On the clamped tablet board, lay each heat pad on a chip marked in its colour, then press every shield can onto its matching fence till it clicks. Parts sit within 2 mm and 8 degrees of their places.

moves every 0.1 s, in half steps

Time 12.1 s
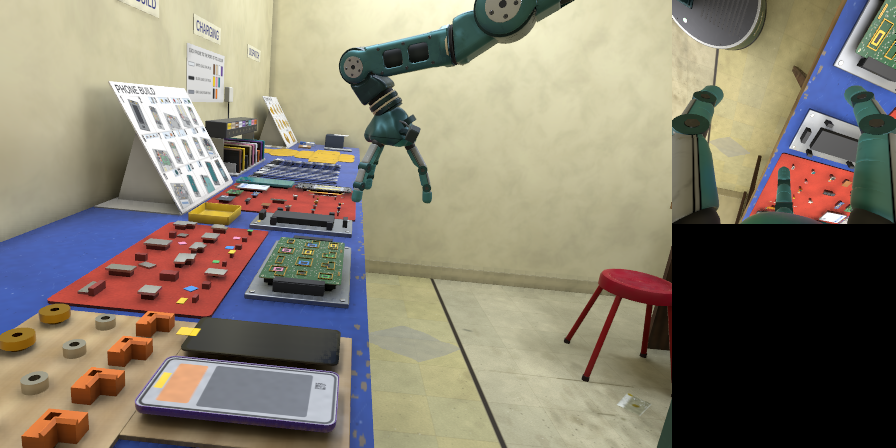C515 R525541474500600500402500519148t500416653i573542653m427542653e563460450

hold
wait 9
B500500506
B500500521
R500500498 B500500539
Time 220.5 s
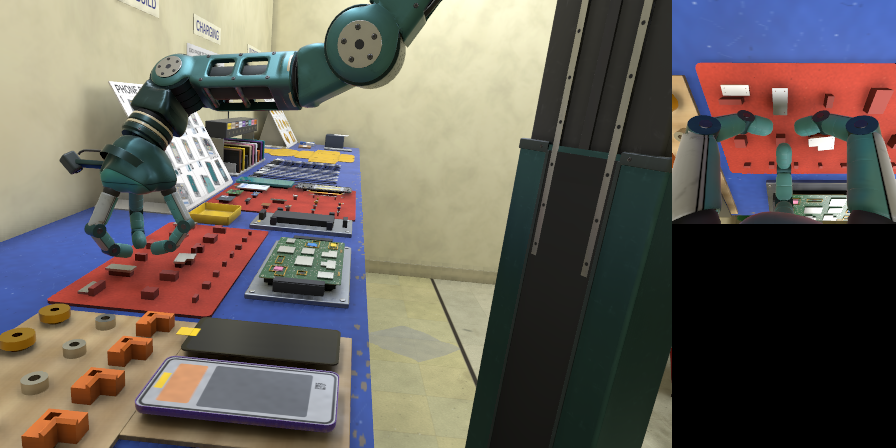C515 R434558401501600500553500585028t500477637i519511637m481511636e507484402

R463520494
R481512496
R493506500
hold
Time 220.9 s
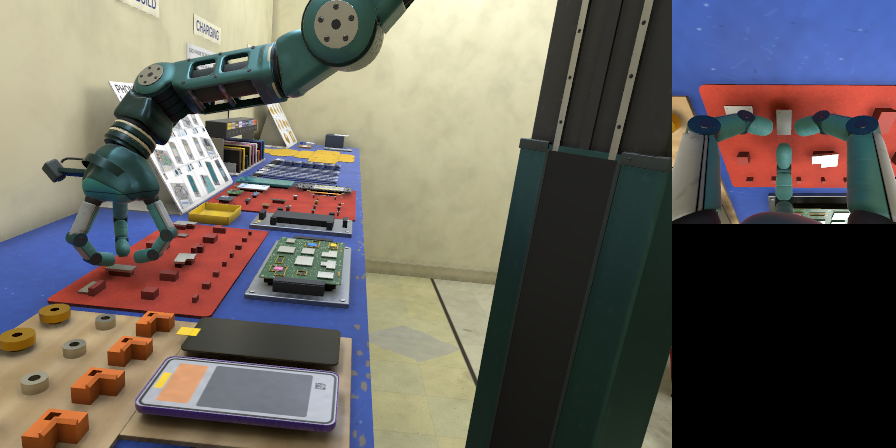C515 R430561400500600500553500585028t500477637i519511637m481511636e499480403

hold
hold
R498508499
R497516500
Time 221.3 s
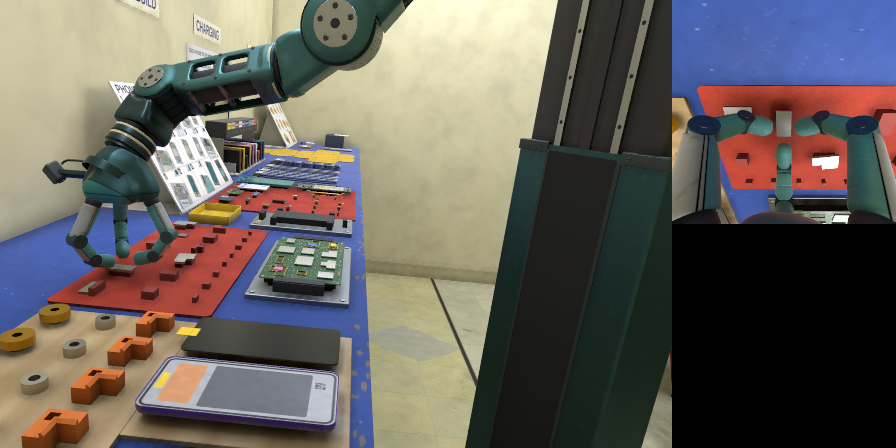C515 R430562400500600500553500585028t500477637i519511637m481511636e499479403

R497516500
R500510500
R500504500
hold
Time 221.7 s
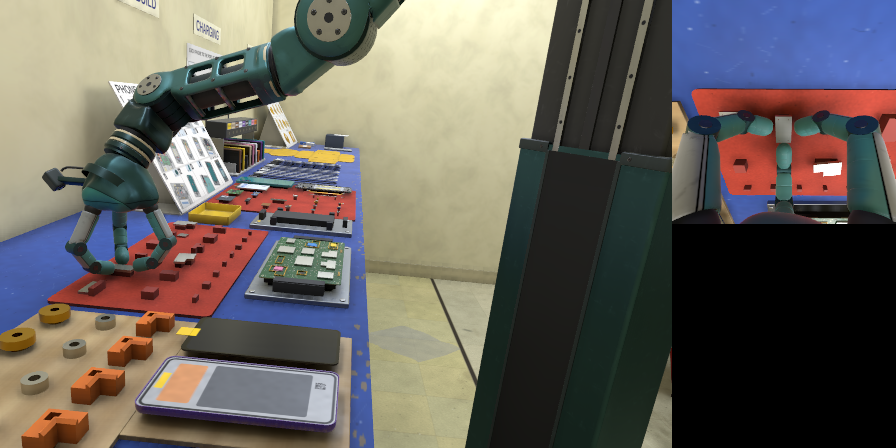C515 R430564401500600500553500585028t500477637i519511637m481511636e497478403

R500502500
Rt500504500i497498500m502499500
R500500500t500506500i495497500m504498500
hold
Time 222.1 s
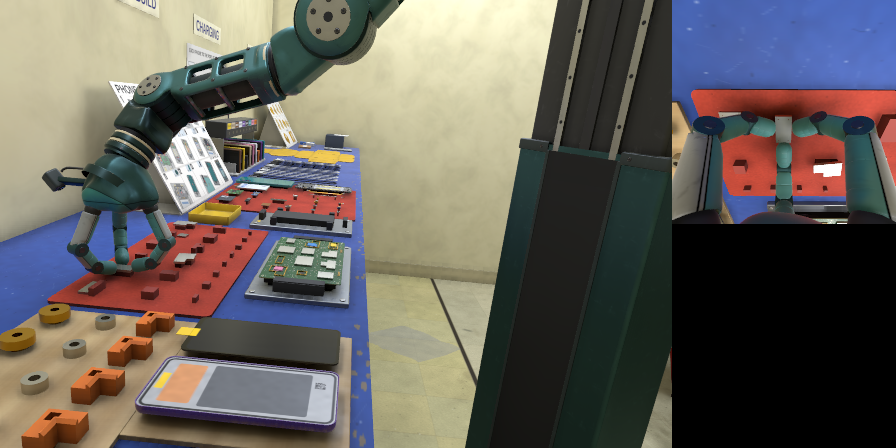C515 R430564401500600500553500585021t500481637i516509637m483510636e497478403

Rt500504500i495497500m504498500
Rt500500498i498499498m501499499
Rt500501498
Ri498499497
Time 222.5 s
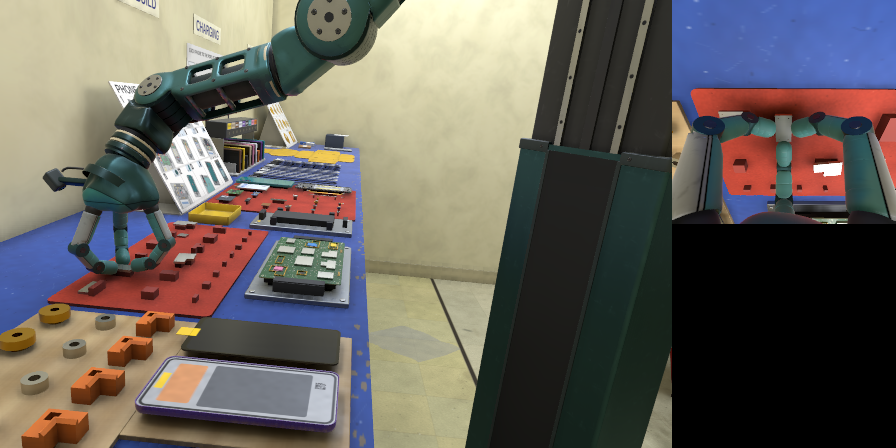C515 R430564401500600500553500585020t500481636i516509637m484509636e497478403

hold
Rt500501499
hold
hold
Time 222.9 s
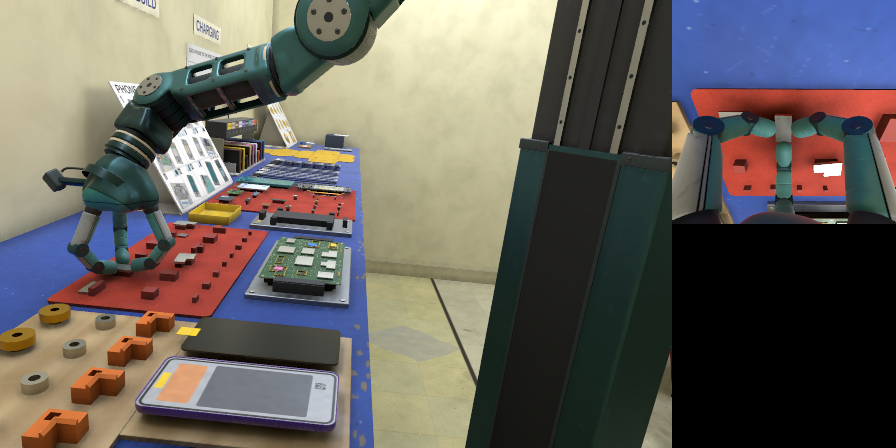C515 R430564401500600500553500585020t500481636i516509636m484509636e497478403

R500492500
R502486501
R506484502500502500500
R513482506500508500500
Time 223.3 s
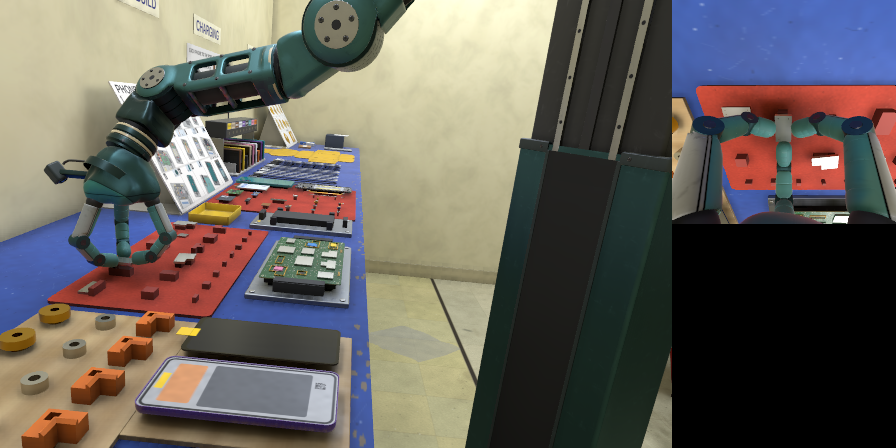C515 R431561401500600500554500584020t500481636i516509636m484509636e500480403

R527474514500518500500
R544468521500526500500
R567478533500540500500
R587492544501554498500
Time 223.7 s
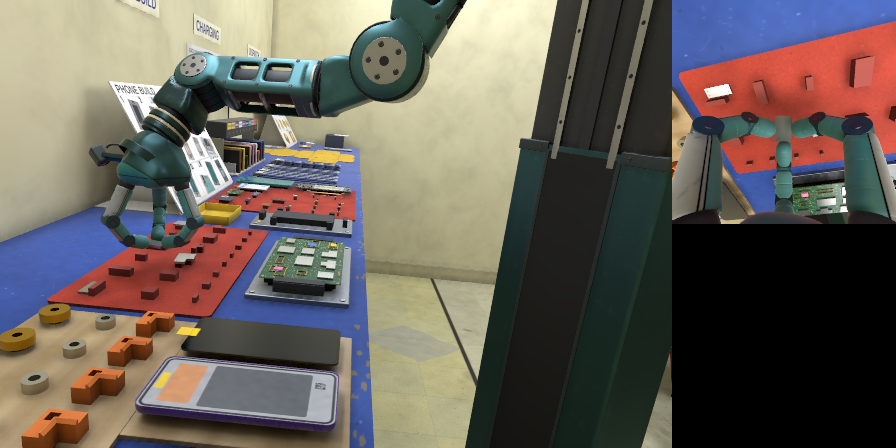C515 R442556407500600500573500568020t500481636i516509636m484509636e515488401

R599498547501560498500
R599500550500562500500
R599502550500562500500
R599502550501562498500
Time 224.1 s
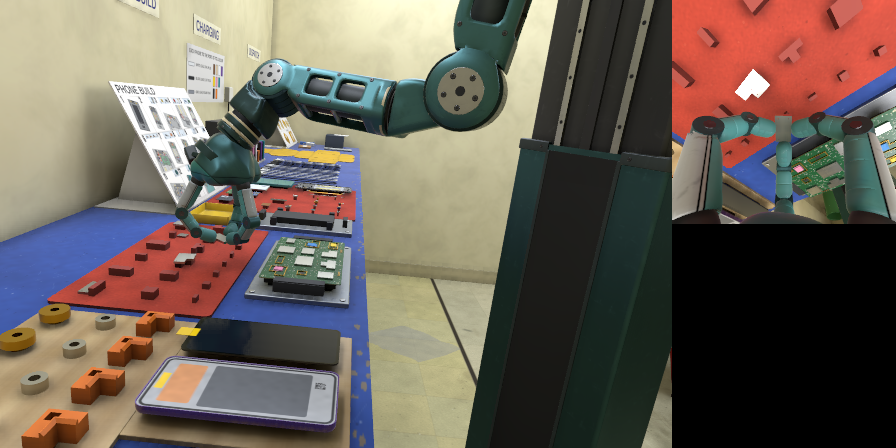C515 R464556417499600499596501529020t500481636i516509636m484509636e538495396

R599502550501562498500
R599502550501562498500
R599502550501562498500
R599502550501562498500
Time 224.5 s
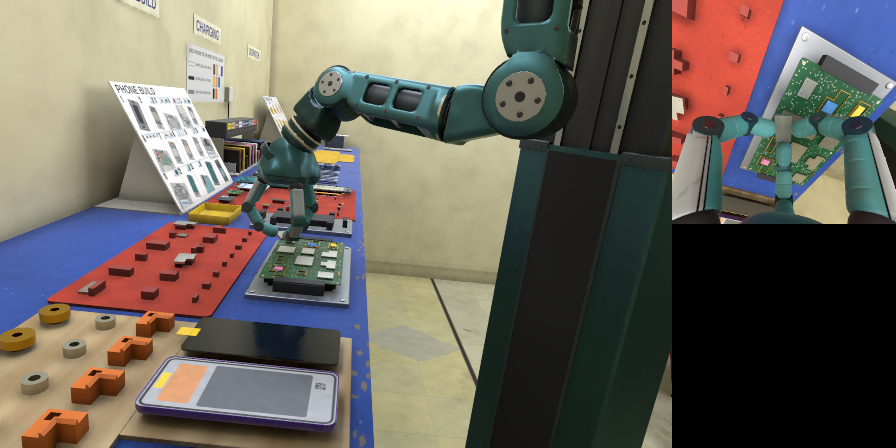C515 R485556428499600499598500482020t500481636i516509636m484509636e555495388

R595508549501560498500
R588512545502554497500
R563512532502538497500
R538510519501524498500
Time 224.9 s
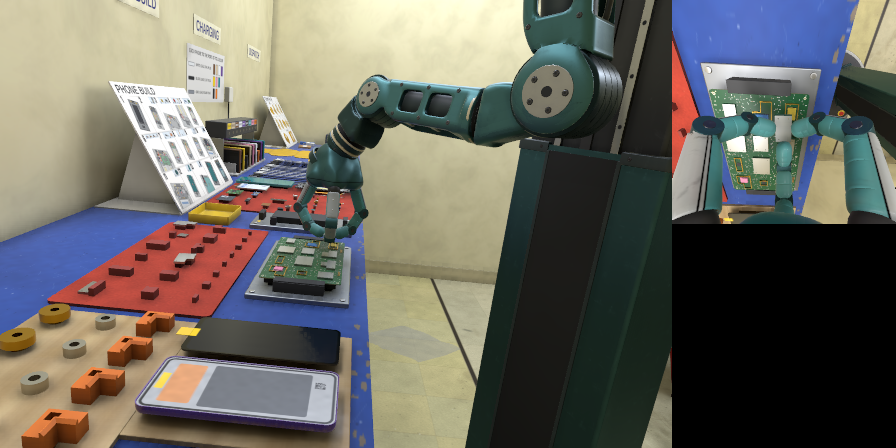C515 R501557436499600499587500450020t500481636i516509636m484509636e560494379

R518508510
R505504503
hold
R500500500503500500500
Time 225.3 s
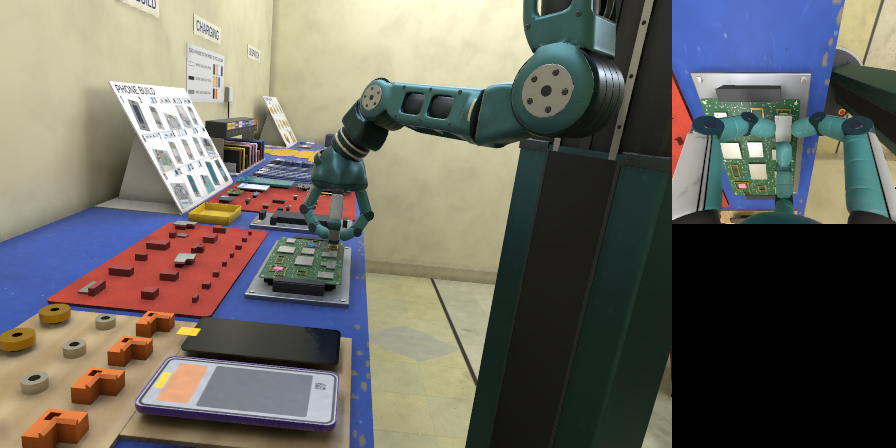C515 R503558437500600500585500448020t500481636i516509636m484509636e560494378

hold
hold
R499508502
R500514503
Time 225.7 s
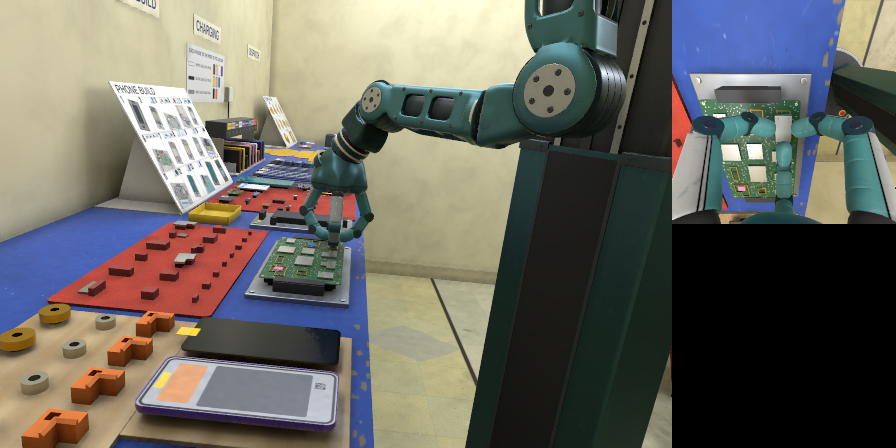C515 R503559437500600501585500447020t500481636i516509636m484509636e561494378

R502514501
R500510500500502500500
R500506500
R500504500i499499500m500499500
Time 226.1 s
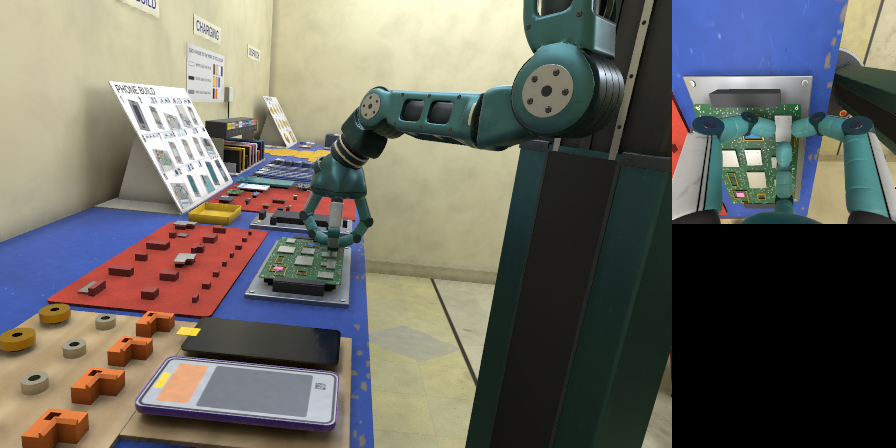C515 R503561437500600500585500447020t500481636i516509636m484509636e560494378

Rt500501500i500499500
Rt500499500i501500500m499500500
Rt500498500i501501500m498501500
Rt500497500i502501500
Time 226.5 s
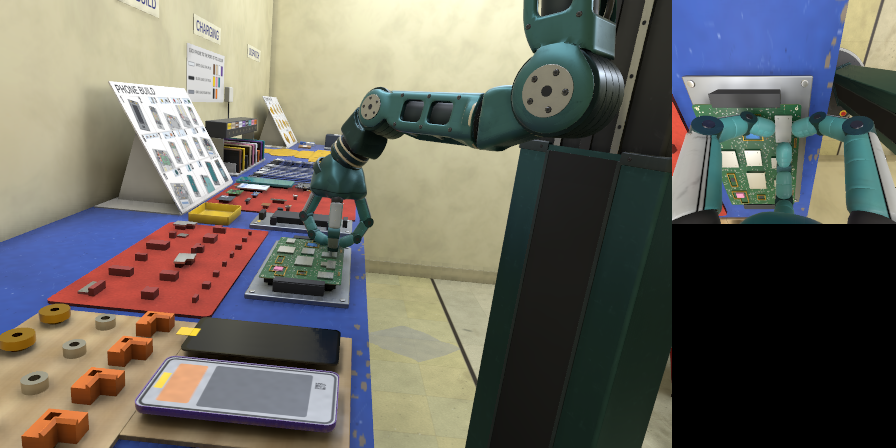C515 R503561437500600500585500447023t500479636i516509636m483510636e560494378

Ri502501500m498501500
Ri502501500
hold
Rm499501501
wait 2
R500494500
R500488500m499501501
